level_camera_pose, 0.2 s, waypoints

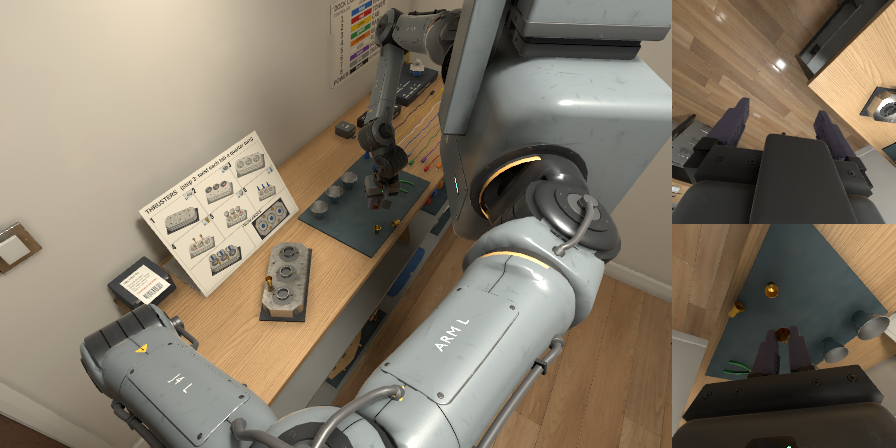R 125 849 852, -12 97 20, -98 -8 -18, 18. L -220 682 171, 0 100 0, 7 0 100, 94. Base. Camera 951, 0 74 67, 100 0 0
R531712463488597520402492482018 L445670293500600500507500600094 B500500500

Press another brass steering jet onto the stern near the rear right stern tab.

R517710455490599501401490486000
